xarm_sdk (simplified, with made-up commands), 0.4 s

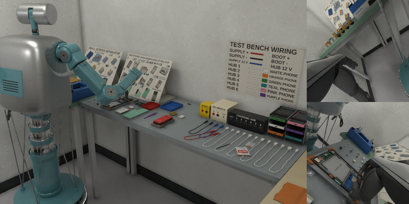R 400 -343 837, 2 6 -100, 27 96 7, 13, tips 18 27 108, 17 67 109, 7 44 74. L 80 306 721, 0 0 -100, -100 -1 0, 96, tips 15 12 123, 21 -106 124, 4 -106 125. Base. Camera -1222 -1401 1543, 83 42 -36, 45 -89 -1
right.set_servo_cartesian([400.1, -343.5, 836.7, 176.1, 0.2, 164.5])
right.set_gripper_position(117)
right.move_thumb(18.1, 27.0, 107.8)
right.move_index(17.1, 66.8, 109.5)
right.move_middle(6.5, 43.8, 74.0)
left.set_servo_cartesian([80.2, 305.5, 720.6, 179.9, 0.1, -89.5])
left.set_gripper_position(850)
left.move_thumb(15.2, 12.0, 123.1)
left.move_index(21.2, -105.7, 124.2)
left.move_middle(4.1, -106.2, 125.3)
base.move(0.0, 0.0, 0.0)

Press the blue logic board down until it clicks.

right.set_servo_cartesian([400.1, -343.5, 840.7, 176.0, 0.1, 164.5])
right.set_gripper_position(85)
right.move_thumb(17.3, 28.8, 106.4)
right.move_index(17.4, 64.2, 107.8)
right.move_middle(6.5, 43.9, 74.1)
left.set_servo_cartesian([80.2, 305.5, 720.3, 179.9, 0.1, -89.5])
base.move(-0.6, -0.5, 0.0)
